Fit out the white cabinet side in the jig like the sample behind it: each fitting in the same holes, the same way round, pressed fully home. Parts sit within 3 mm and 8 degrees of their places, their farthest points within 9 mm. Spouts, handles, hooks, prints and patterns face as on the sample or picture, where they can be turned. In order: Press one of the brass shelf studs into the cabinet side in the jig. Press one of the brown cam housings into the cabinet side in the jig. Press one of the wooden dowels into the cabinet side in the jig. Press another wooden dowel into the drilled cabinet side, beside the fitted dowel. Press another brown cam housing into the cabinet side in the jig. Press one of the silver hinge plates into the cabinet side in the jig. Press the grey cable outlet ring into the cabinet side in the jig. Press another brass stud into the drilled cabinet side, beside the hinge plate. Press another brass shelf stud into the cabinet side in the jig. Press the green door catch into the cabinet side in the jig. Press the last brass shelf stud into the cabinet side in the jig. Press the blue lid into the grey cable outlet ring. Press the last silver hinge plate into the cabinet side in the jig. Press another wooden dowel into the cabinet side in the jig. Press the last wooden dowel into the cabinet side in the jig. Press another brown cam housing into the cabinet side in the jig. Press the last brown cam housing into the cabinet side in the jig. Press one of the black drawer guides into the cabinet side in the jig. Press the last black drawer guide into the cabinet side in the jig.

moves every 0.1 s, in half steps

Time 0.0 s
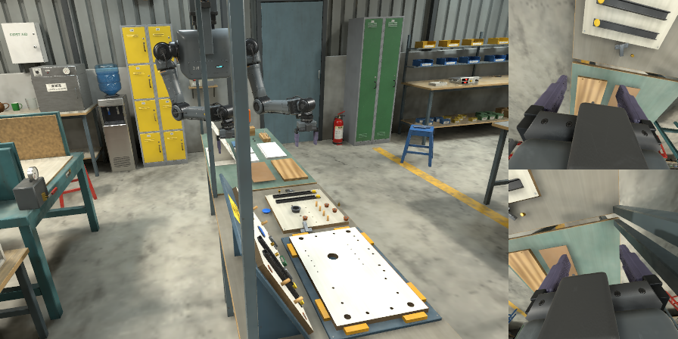C522 R461647683500600500402500481094e391601739 L566643688500600500402500481094e510600758

hold
E504492
E513472
E527442
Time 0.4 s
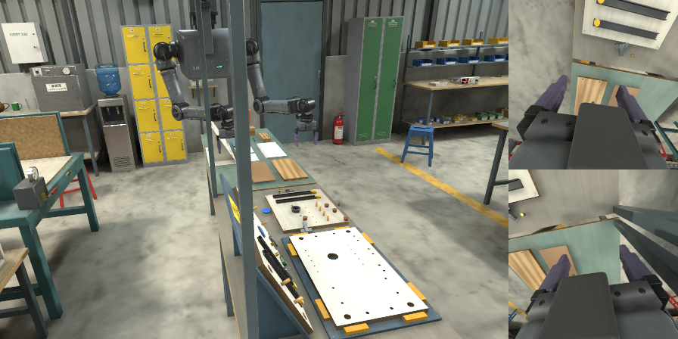C522 R461647683500600500402500481094e391601739 L566643687500600500402500481094e510600758

E541410
E555382
E564361
E570349
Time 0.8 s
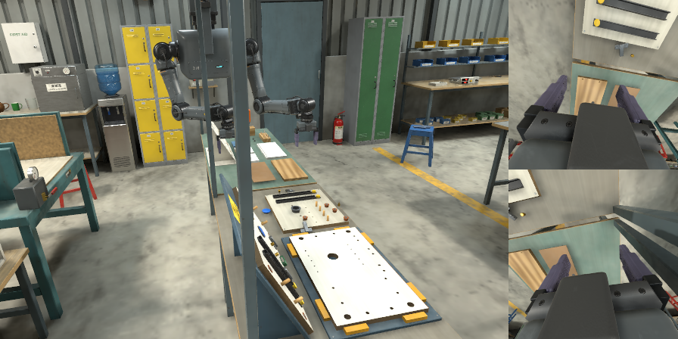C522 R461647683500600500402500481094e391601739 L566643688500600500402500481094e510600758

E571347
E568354
E559372
E547398
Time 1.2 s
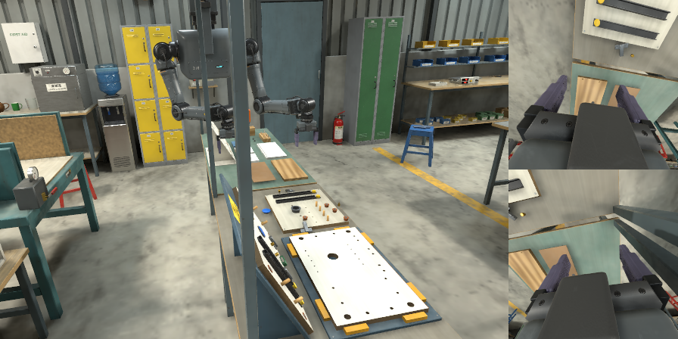C522 R461647683500600500402500481094e391601739 L566643688500600500402500481094e510600758

E532431
hold
hold
hold
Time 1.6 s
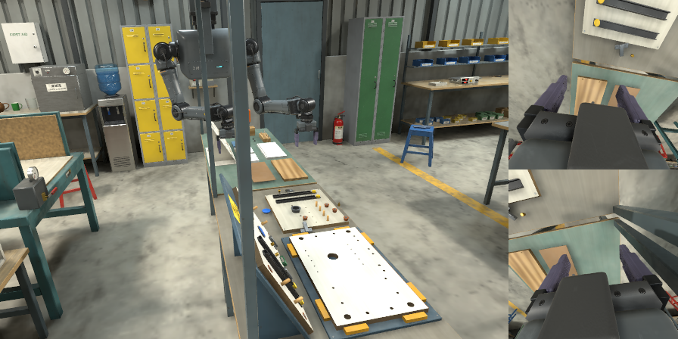C522 R461647683500600500402500481094e391601739 L566643688500600500402500481094e510600758

hold
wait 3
E498505
E490522
E478550
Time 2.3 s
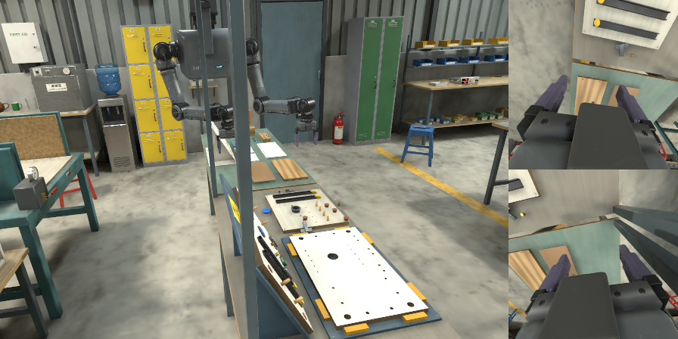C522 R461647683500600500402500481094e391601739 L566643688500600500402500481094e510600758

E464581
E451610
E440633
E433649
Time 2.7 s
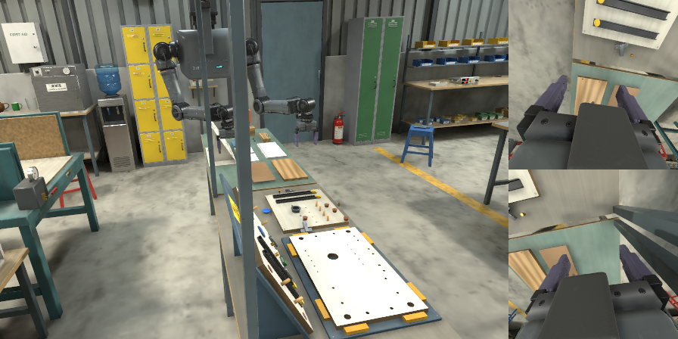C522 R461647683500600500402500481094e391601739 L566643688500600500402500481094e510600758

E431655
E432652
E438640
E447619
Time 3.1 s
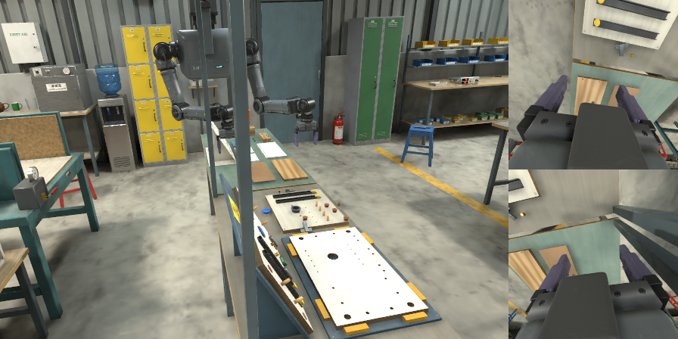C522 R461647683500600500402500481094e391601739 L566643688500600500402500481094e510600758

E460590
E475557
hold
hold
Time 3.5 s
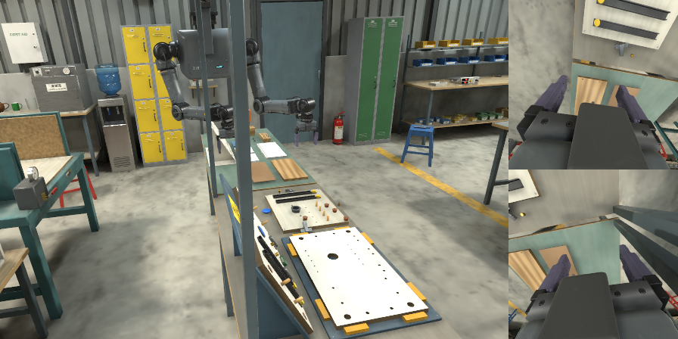C522 R461647683500600500402500481094e391601739 L566643688500600500402500481094e510600758

hold
hold
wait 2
L492486488496500499500
L483470472490500498500
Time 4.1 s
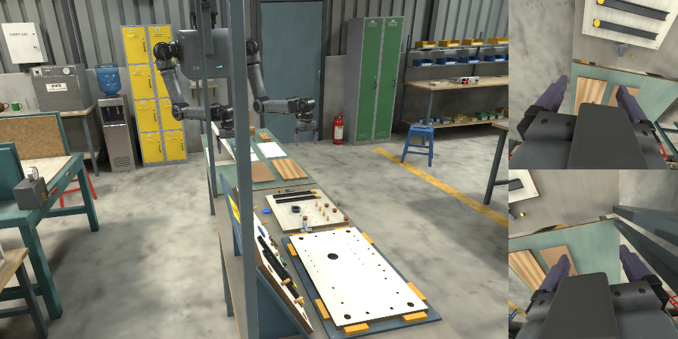C522 R461647683500600500402500481094e391601739 L565642687500600499402500481094e510600758

L471452454483500495500
L463438442479500494500
L457430435477500493500
L459426432475500492500
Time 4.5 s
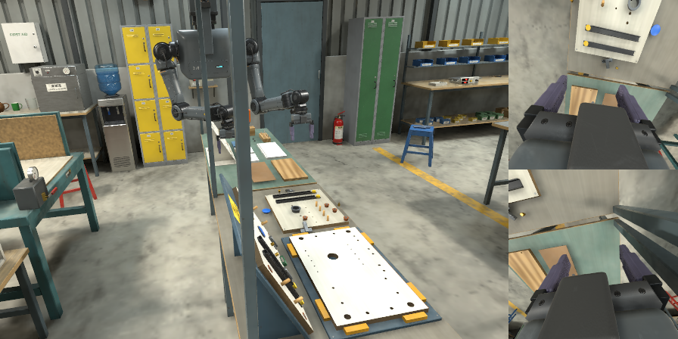C522 R461647683500600500402500481094e391601739 L558629675505599484402502481094e505600755

L459426432474500494500
L458426433474500494500
L456426433475500492500
L456426433475500492500
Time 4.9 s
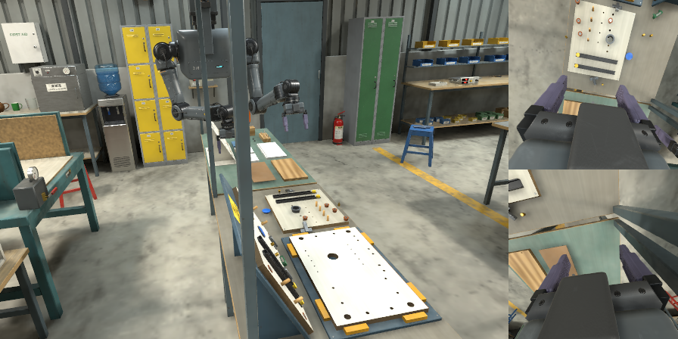C522 R461647683500600500402500481094e391601739 L548612660510593465402504480094e503599750

L458426433474500494500
L458426433476500495500
L458424433475500492500
L459424436475500492500
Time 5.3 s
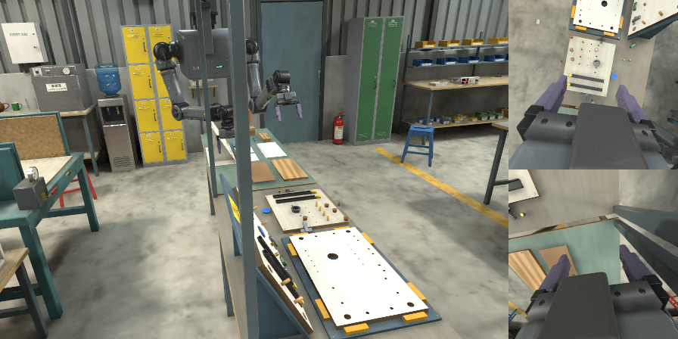C522 R461647683500600500402500481094e391601739 L539595645516584449402505479094e503597745

L457426435474502494500
L461428437476502495500
L467444452483500495500
L479462468487500495500
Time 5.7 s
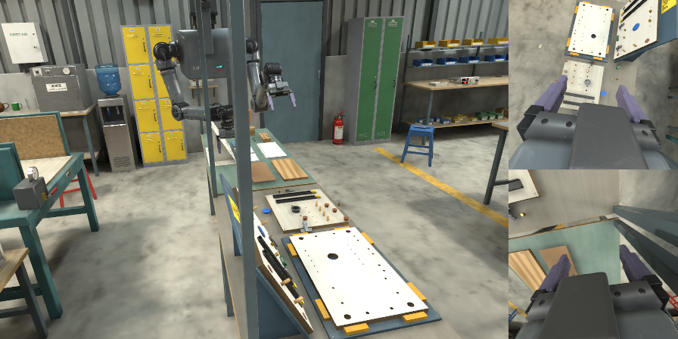C522 R461647683500600500402500481094e391601739 L530580632519574436403506478094e506594739

L490482483
hold
L500500500
hold
hold
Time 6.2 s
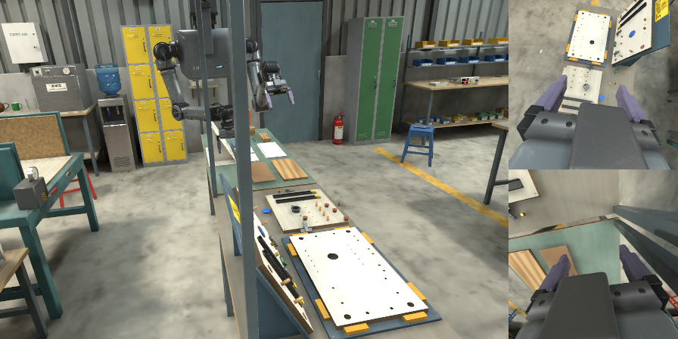C522 R461647683500600500402500481094e391601739 L529578630520572433403507479094e507593738

B500501504
B501502511
B502503518
B503504525
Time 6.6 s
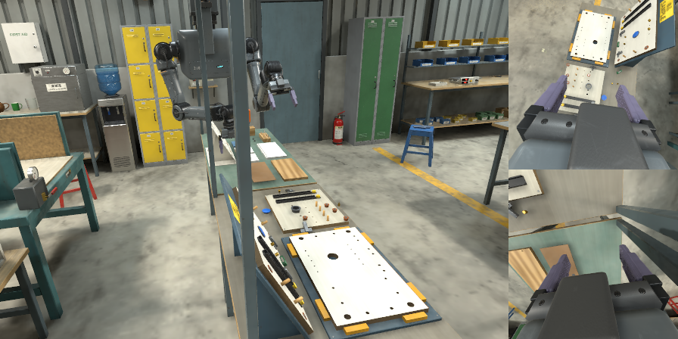C522 R465647684500600500402500478094e393601738 L534578633522572434403507476094e509593740

B503505533
B504506540
B505507546
B505508552
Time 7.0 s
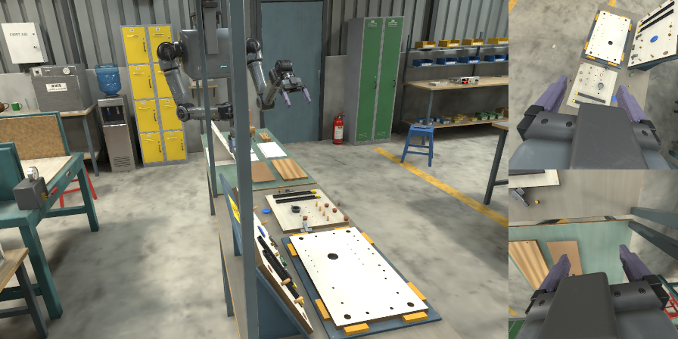C522 R478647688500600500406500467094e401601733 L553578645529572437407507464094e515593748

B505509558
B506510563
B507511568
B507511572
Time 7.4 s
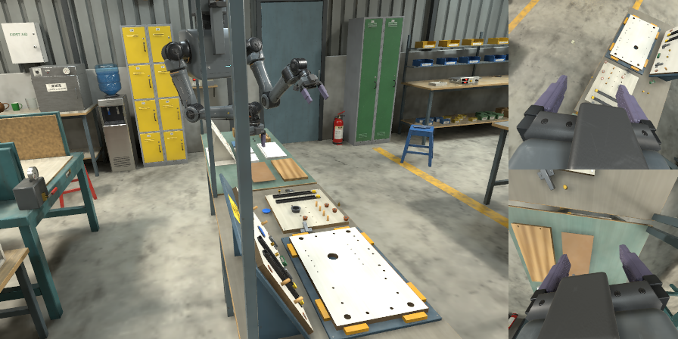C522 R499647697500600500414500449094e414601726 L581578669541572444415507447094e524593764

B507511575
B507512577
B507513580
B507513582
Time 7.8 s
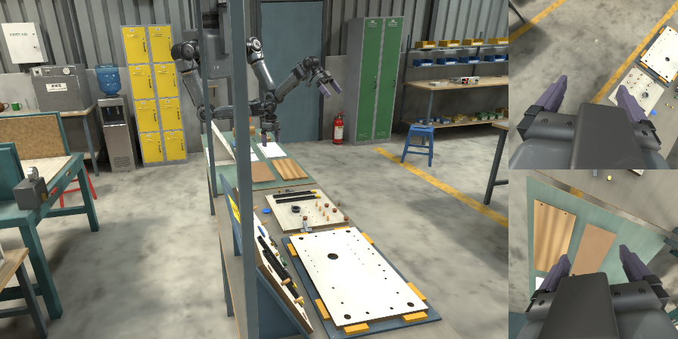C522 R522647714500600500428500430094e432601722 L608578706553572455430507429094e530593784

B508513582
B508513582
B508513581
B507513580
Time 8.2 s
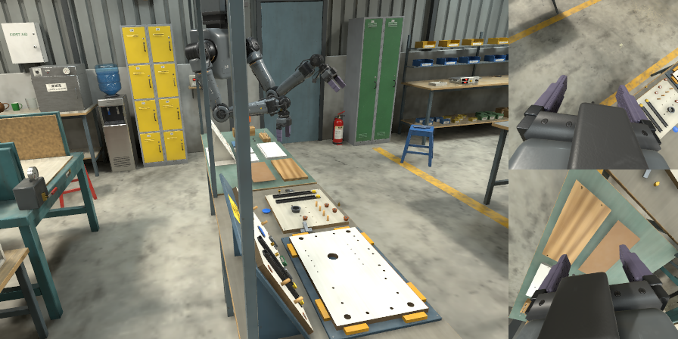C522 R541647737500600500448500415094e452601722 L626578751563572470450507413094e531593807

B507512578
B507512575
B507511571
B506511568
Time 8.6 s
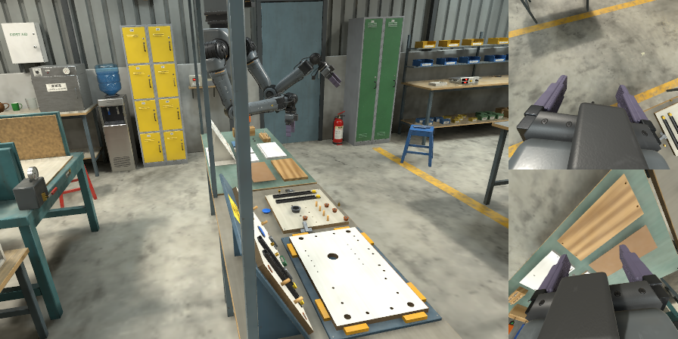C522 R553647762500600500469500405094e470601727 L633578796568572485472507404094e527593828

B506510563
B506509558
B505508552
B504507546
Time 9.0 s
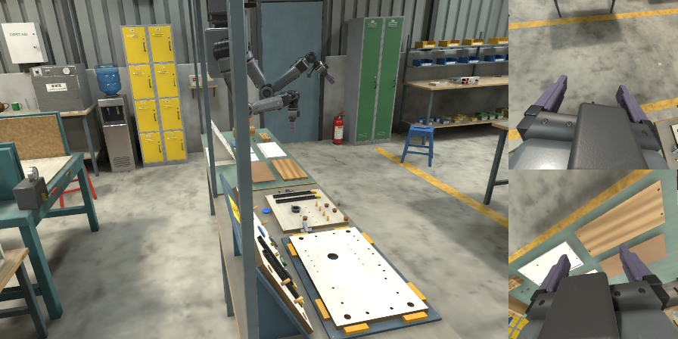C522 R558647783500600500487500401094e483601734 L630578830570572497490507401094e521593843

B504506540
B504505534
B503504526
B502503518
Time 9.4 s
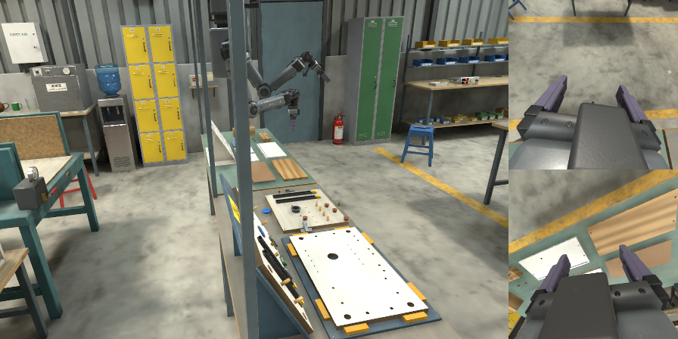C522 R559647795500600500497500400094e490601739 L626578849569572504499507400094e516593851

B501502511
B500500505
B501493503
B503482505
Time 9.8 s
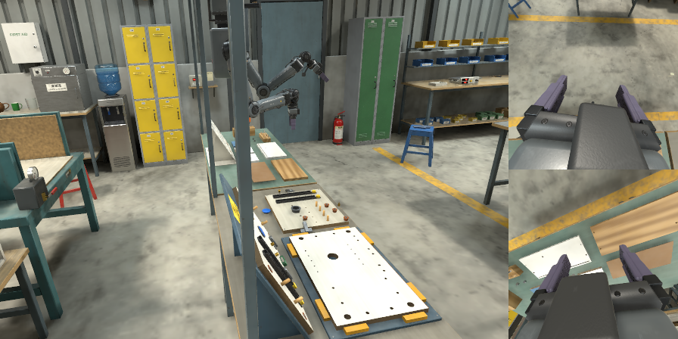C522 R559647798500600500500500400094e491601739 L625578854569572507502507400094e514593852

B506470509
B508459513
B510451516
B512445518
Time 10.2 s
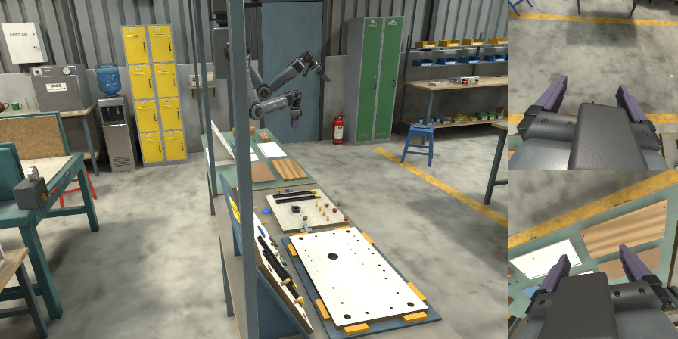C522 R562647784500600500504500400094e496601723 L625578843569572509506507400094e515593837

B513440520
B513438521
B513438520
B512441519
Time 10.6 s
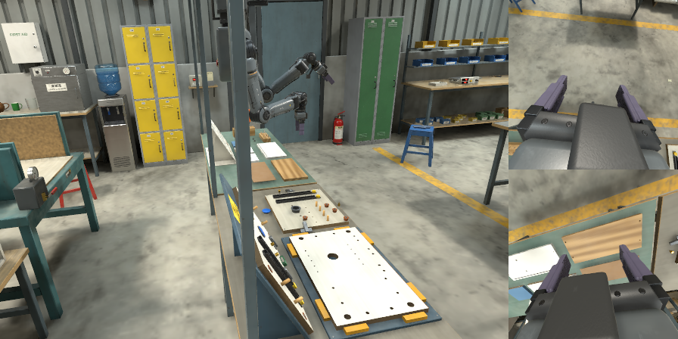C522 R568647763500600500510500400094e506601698 L627578826568572513512507401094e518593813

B511447517
B510454515
B508463512
B505473509
